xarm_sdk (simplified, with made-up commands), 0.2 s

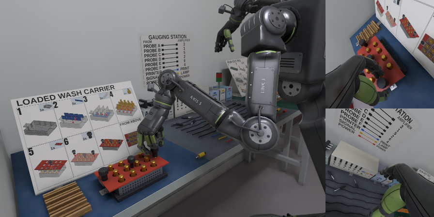R 424 51 363, 0 0 -100, 100 0 0, 96, tips 15 -12 123, 21 106 124, 4 106 125, -13 107 122, -28 104 102. L 144 553 77, 4 -17 -98, 20 -96 18, 36, tips 15 -21 125, 23 -72 125, 7 -72 126, -10 -40 66, -21 -39 60. Base. Camera -444 750 394, 89 -36 -29, -39 -92 -6
right.set_servo_cartesian([423.9, 51.0, 362.7, -179.9, 0.1, 90.0])
right.set_gripper_position(850)
right.move_thumb(15.0, -12.0, 123.1)
right.move_index(21.1, 105.6, 124.2)
right.move_middle(4.0, 106.3, 125.3)
right.move_ring(-12.5, 106.7, 121.6)
right.move_little(-28.1, 104.4, 102.2)
left.set_servo_cartesian([144.0, 553.0, 77.5, 169.7, -0.2, 11.6])
left.set_gripper_position(315)
left.move_thumb(15.3, -21.4, 124.5)
left.move_index(23.4, -72.0, 125.4)
left.move_middle(6.8, -72.0, 125.7)
left.move_ring(-10.2, -40.3, 66.0)
left.move_little(-21.1, -39.0, 59.8)
base.move(0.0, 0.0, 0.0)

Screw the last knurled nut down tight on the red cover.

right.set_servo_cartesian([424.0, 51.1, 362.6, -179.9, 0.1, 90.0])
left.set_servo_cartesian([144.7, 553.9, 77.2, 169.7, -0.1, 11.6])
left.set_gripper_position(225)
left.move_thumb(15.3, -26.4, 124.5)
left.move_index(23.4, -67.0, 125.5)
left.move_middle(6.8, -66.0, 125.7)
left.move_ring(-10.2, -40.3, 65.8)
left.move_little(-21.6, -39.1, 59.2)
